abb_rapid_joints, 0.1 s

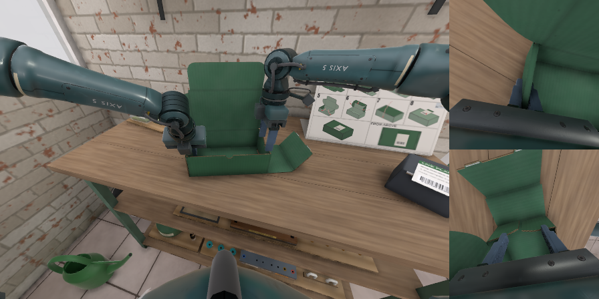R joints 116 27 -109 84 -66 87 -41, 504 -130 86, -1 0 -100, -100 -5 1, 68. L joints 126 26 -127 109 -92 58 -97, 506 110 35, 44 2 -90, 4 -100 0, 9. Torso joints 260. Base. Head 0 38. Camera 113 0 351, 79 0 -61, 0 -100 0
T_ROB_R: MoveAbsJ [115.8,27.4,-109.0,83.5,-65.8,86.9,-41.0], vmax, fine, tool0;
T_ROB_R: g_MoveTo 68.3;
T_ROB_L: MoveAbsJ [125.9,25.5,-126.8,108.6,-91.6,57.8,-97.3], vmax, fine, tool0;
T_ROB_L: g_MoveTo 9.2;
Set_torso [260.5];
Set_base [0.0,0.0,0.0];
Set_head [-0.1,38.0];

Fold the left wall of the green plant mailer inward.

T_ROB_R: MoveAbsJ [114.9,27.6,-109.8,84.3,-67.1,85.4,-40.7], vmax, fine, tool0;
T_ROB_R: g_MoveTo 67.9;
T_ROB_L: MoveAbsJ [125.2,25.3,-127.0,107.9,-91.6,57.6,-98.0], vmax, fine, tool0;
T_ROB_L: g_MoveTo 8.0;
Set_torso [259.5];
Set_base [0.1,0.1,0.0];
